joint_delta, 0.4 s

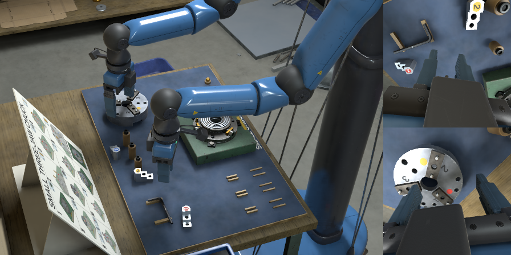R joints -8 25 67 0 -92 -127, 580 -145 77, 0 0 -100, 71 71 0, 94. L joints -6 19 77 0 -96 -24, 551 170 86, 0 0 -100, -50 -87 0, 33. Torso joints 828. Base. Camera 933 1249 1250, -29 -69 -66, -93 35 4

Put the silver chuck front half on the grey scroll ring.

R500500499500500500467 B500500500
